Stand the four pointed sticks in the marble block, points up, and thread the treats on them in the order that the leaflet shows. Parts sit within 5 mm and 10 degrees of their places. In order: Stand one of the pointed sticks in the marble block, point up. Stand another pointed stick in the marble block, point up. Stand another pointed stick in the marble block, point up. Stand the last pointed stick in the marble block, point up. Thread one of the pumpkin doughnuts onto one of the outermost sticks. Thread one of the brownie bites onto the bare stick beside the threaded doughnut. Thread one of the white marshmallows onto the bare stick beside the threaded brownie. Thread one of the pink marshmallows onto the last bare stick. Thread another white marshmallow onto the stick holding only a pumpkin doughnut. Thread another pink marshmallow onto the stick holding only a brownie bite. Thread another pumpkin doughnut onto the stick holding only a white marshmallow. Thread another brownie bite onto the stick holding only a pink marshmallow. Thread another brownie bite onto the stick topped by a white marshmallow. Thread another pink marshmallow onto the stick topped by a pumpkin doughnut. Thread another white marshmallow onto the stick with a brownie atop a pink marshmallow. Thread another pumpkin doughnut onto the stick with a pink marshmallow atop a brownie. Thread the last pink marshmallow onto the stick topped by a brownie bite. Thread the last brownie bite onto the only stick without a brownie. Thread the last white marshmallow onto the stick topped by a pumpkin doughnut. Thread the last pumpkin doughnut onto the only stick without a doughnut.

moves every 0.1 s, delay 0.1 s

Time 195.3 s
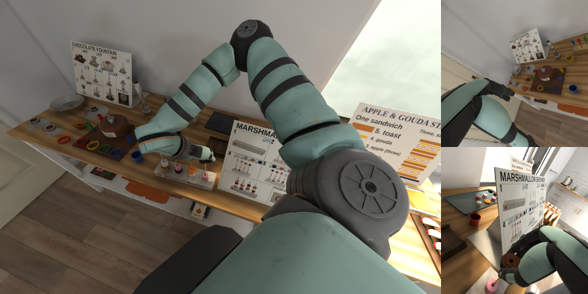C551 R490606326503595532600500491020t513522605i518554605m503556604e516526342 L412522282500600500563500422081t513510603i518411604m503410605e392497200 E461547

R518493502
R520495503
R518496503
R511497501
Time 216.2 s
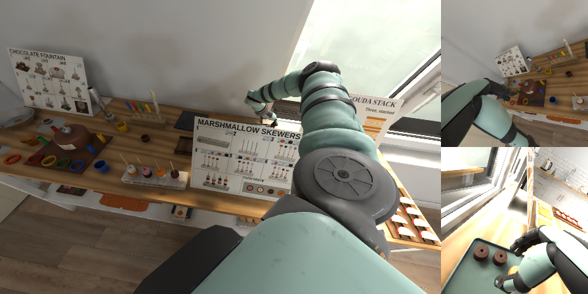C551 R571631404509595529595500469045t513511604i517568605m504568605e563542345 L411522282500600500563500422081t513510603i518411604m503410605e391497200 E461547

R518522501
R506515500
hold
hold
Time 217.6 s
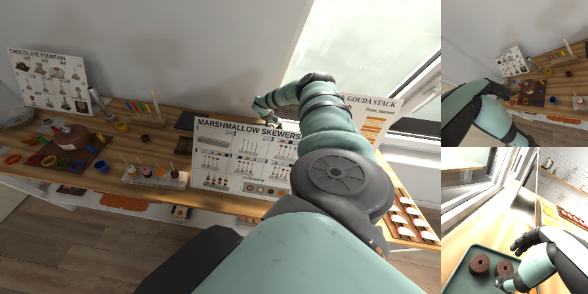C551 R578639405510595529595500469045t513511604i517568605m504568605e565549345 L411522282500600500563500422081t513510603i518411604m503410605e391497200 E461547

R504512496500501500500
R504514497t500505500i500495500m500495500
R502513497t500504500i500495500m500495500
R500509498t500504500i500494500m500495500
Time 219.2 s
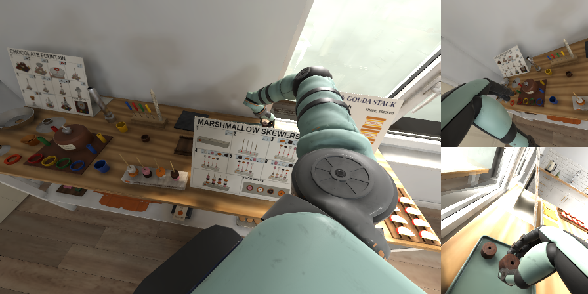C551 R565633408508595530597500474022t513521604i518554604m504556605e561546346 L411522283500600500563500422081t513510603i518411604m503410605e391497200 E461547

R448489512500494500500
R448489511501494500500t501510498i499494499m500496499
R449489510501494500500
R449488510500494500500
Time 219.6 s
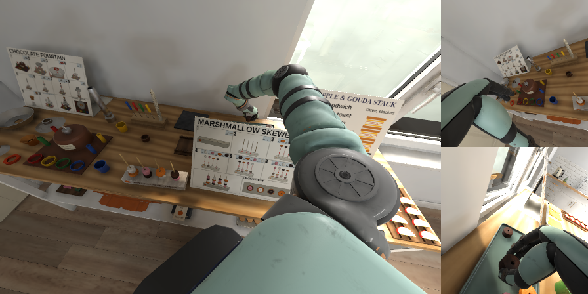C551 R542629413505595530598500483020t513521604i518554605m503555605e548547349 L412522282500600500563500422081t513510603i518411604m503410605e391497200 E461547

R448488509500494500500
R448488507501493500500
R448488505501493501500
R448488502501492501500
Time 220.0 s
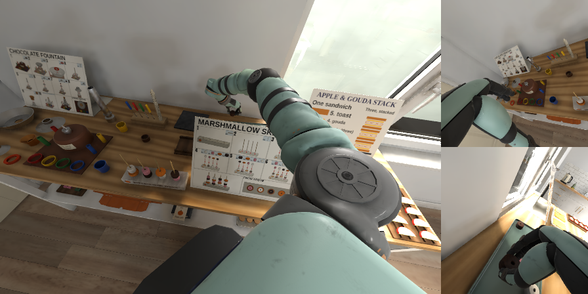C551 R519625417502595530600500492020t513522604i517554605m503555605e531550348 L412522282500600500563500422081t513510603i518411604m503410605e392497200 E461547

R448489498501490500500
R449488493501489500500
R449487490501489500500
R450488486500488500500
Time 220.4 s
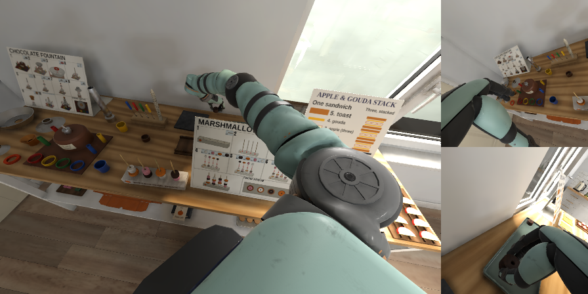C551 R496620416498595531600500507020t513522604i517553605m503555605e516552344 L412522282500600500563500422081t513510603i518411604m503410605e392497200 E461547

R451488482500486501500
R453488478501486501500
R455489475501486500500
R457489472500485500500
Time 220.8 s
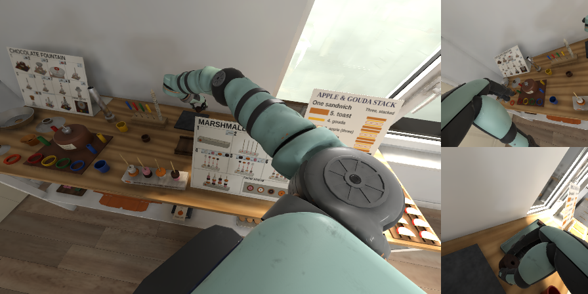C551 R474616408491595530596500527020t513522604i517553605m503555605e507548341 L412522282500600500563500422081t513510603i518411604m503410605e392497200 E461547

R458489469500484501500
R460489467500484501500
R461489465500484500500
R461490465500484500500
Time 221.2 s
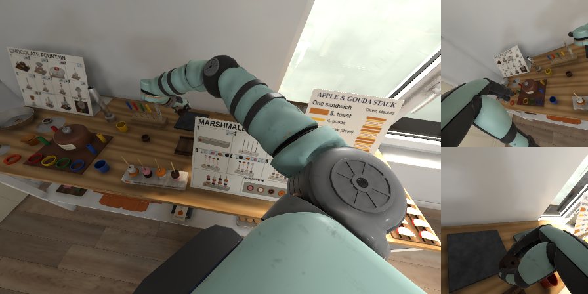C551 R455612394484595528587500549020t513522604i517553605m503555605e502541338 L412522282500600500563500422081t513510603i518411604m503410605e392497200 E461547

R462490465499484501500
R462490465499483501500
R462489465500483500500
R465490462500484500500
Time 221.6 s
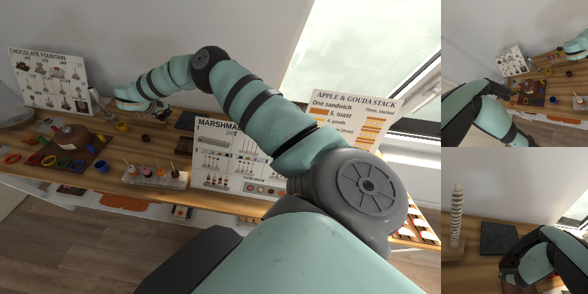C551 R437608379477595523572500570020t513522604i517553605m503555605e496535333 L412522282500600500563500422081t513510603i518411604m503410605e392497200 E461547

R469491458500484500500
R474492455500483501500
R479493453500483501500
R483493451500484500500
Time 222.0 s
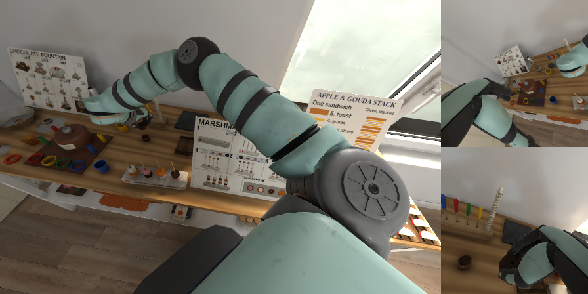C551 R424605360472595517552500586020t513522604i517553605m503555605e491531328 L412522282500600500563500422081t513510603i518411604m503410605e392497200 E461547

R487494452500485500500t500509498i500493498m500496499
R491496459499487500500
R493497469499491500500
R496497483500495500500
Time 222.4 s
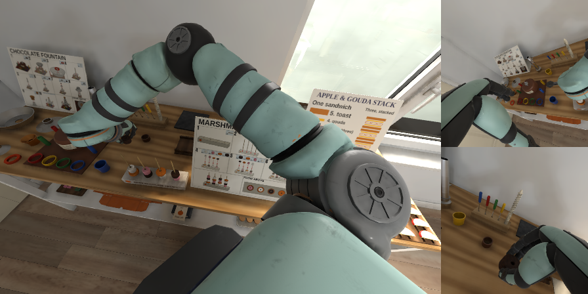C551 R418603341469595511533500595020t513522604i518553605m503555605e488525324 L412522282500600500563500422081t513510603i518411604m503410605e392497200 E461547

hold
hold
R502499500499500500500
hold
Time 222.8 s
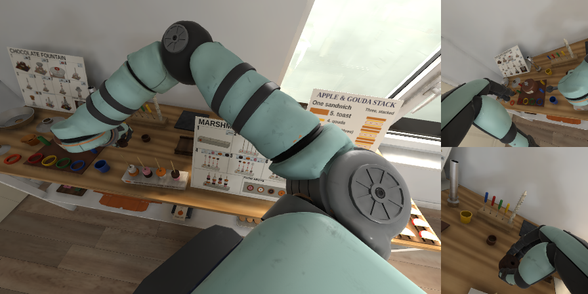C551 R417603338469595510530500595020t513522604i518553605m503555605e487525322 L412522282500600500563500422081t513510603i518411604m503410605e392497200 E461547

R502498498
R500499491
R498500484
R498501483
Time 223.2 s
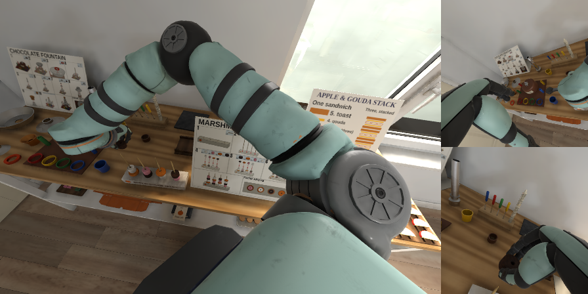C551 R417603335469595509530500595020t513522604i518553605m503555605e486524321 L412522282500600500563500422081t513510603i518411604m503410605e392497200 E461547

R499503486
R500505492
R501505497
R501505500
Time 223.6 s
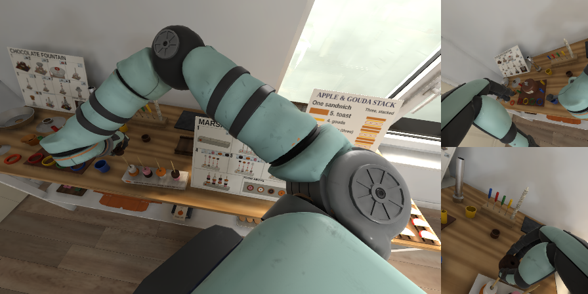C551 R416605331469595510530500595020t513522604i518553605m503555605e484525319 L412522282500600500563500422081t513510603i518411604m503410605e392497200 E461547

R501505500
R502503500
hold
hold
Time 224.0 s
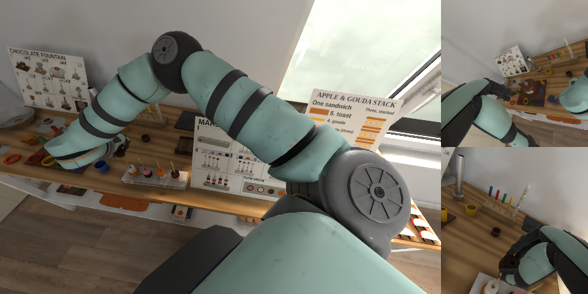C551 R416608331469595509530500595020t513522604i518553605m503555605e483527319 L412522282500600500563500422081t513510603i518411604m503410605e392497200 E461547

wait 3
R502499500
R503499500
hold
hold
R501498500
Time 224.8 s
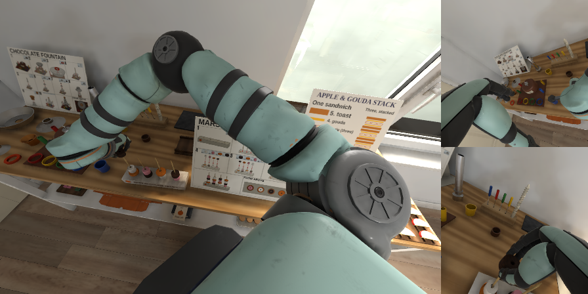C551 R416608331469595509530500595020t513522604i518553605m503555605e484527319 L412522282500600500563500422081t513510603i518411604m503410605e392497200 E461547

R501500500
R500507499
R500517499501500501500
R500526499
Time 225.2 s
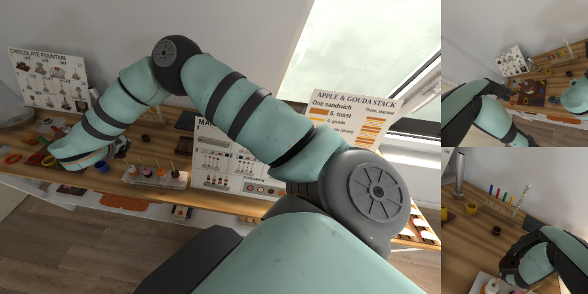C551 R416610331469595510530500595020t513522604i518553605m503555605e483528319 L412522282500600500563500422081t513510603i518411604m503410605e392497200 E461547

R501530498
R502529498
R502524499
R502517499
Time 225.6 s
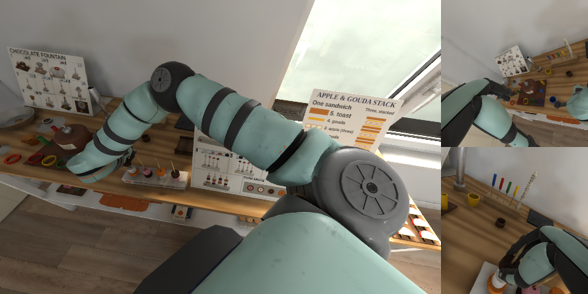C551 R415623330469594510530500595020t513522604i518553605m503555605e480538318 L412522282500600500563500422081t513510603i518411604m503410605e392497200 E461547

R502511498e499515501
R502505499e500509501
R501500500e500504500
hold
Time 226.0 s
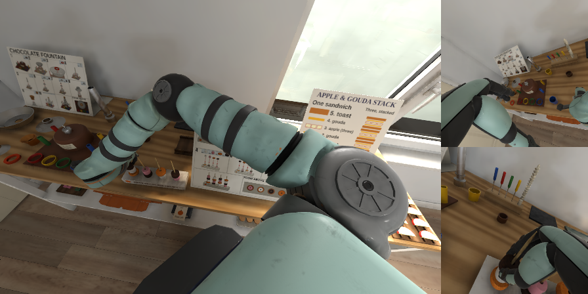C551 R416628330469594510530499595020t513522604i518553605m503555605e480543318 L412522282500600500563500422081t513510603i518411604m503410605e392497200 E461547

hold
hold
hold
hold
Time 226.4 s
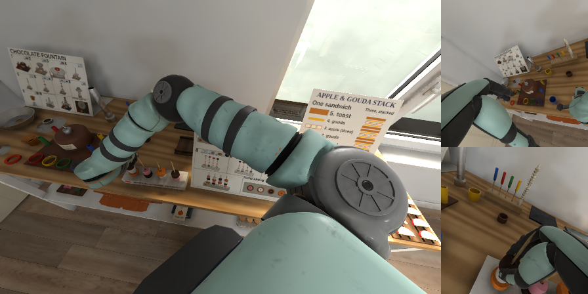C551 R415628330469594510530500595020t513522604i518553605m503555605e480543318 L412522282500600500563500422081t513510603i518411604m503410605e392497200 E461547

R502499500t500508498i499495498
R502500500t500503499i500498499m500498499
Rt500499500i500501500m500501500
R501497500t500499500
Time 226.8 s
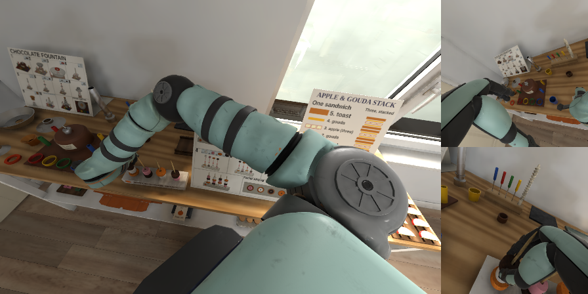C551 R416629330469594510530500595021t513521604i518553605m503554605e480544318 L412522282500600500563500422081t513510603i518411604m503410605e392497200 E461547

R502489499t500499500i500502500m500502500
R502479499t500498500i500502500m500503500
R502467500t500496500i500505500m500506500
R503456500t500492500i500510500m500509500
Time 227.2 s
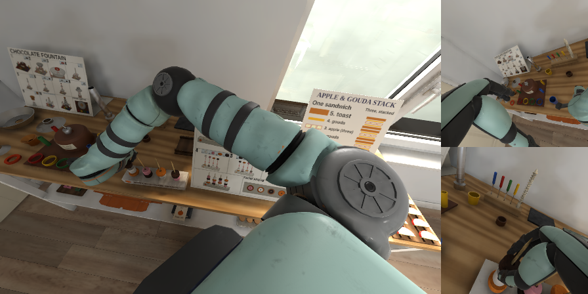C551 R416623330468594510530500595026t512519604i518556605m503558605e480540318 L412522282500600500563500422081t513510603i518411604m503410605e392497200 E461547

R507450502500501500500t500494500
R512449506500504500500t500497500
R521456514500507500500
R531464522499510499500
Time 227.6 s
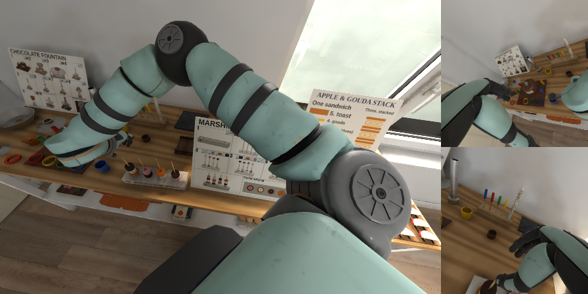C551 R419602332468594512533499594040t512513604i518565605m503566605e485524320 L412522282500600500563500422081t513510603i518411604m503410605e392497200 E461547

R538472527499513499500
R541478529500515499500
R543486531500517499500
R544493532500518500500
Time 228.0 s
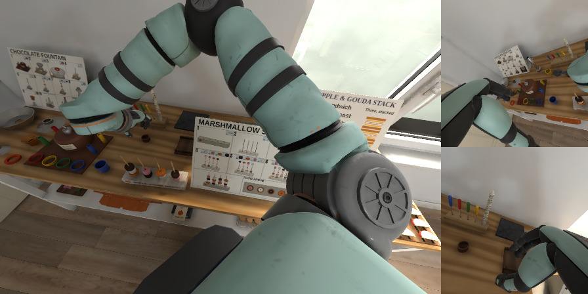C551 R435591344471594517551500586040t512513604i518565605m503566605e497513326 L411522282500600500563500422081t513510603i518411604m503410605e392497200 E461547

R544497533500519500500
R544499533500520499500
R544500533500520499500
R543500532500519499500e523504513
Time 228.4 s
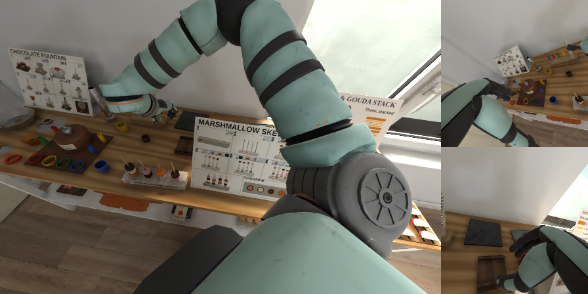C551 R454590358477594524573500568040t512513604i518565605m503566605e508511332 L411522282500600500563500422081t513510603i518411604m503410605e392497200 E461547

R543501532500518499500e523506513
R544502532500518499500
R544504531501518500500
R544506529501517500500
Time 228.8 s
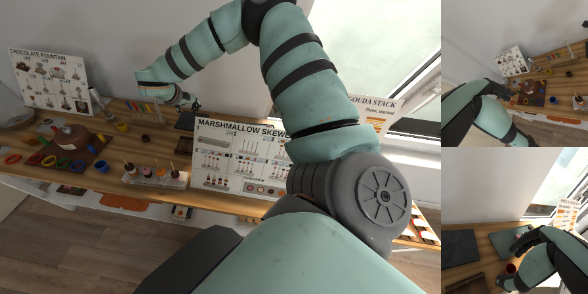C551 R473591373485595529589500545040t512513604i518565605m503566605e519512337 L412522282500600500563500422081t513510603i518411604m503410605e392497200 E461547

R544510528500515499500
R543513527500513500500
R543517525500512500500
R543520523501511500500
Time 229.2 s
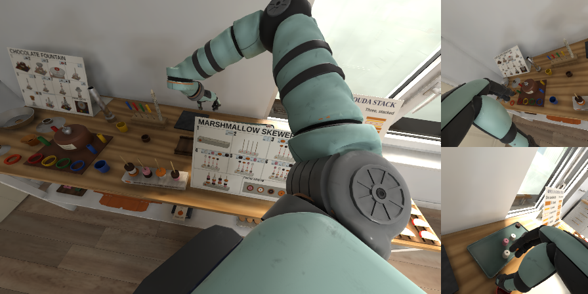C551 R492597386491595531597501525040t512513604i518565605m503566605e529516342 L412522282500600500563500422081t513510603i518411604m503410605e392497200 E461547

R542523520501509500500e521520509
R541525518500507500500e523526510
R541528517500505499500
R540530516501504500500
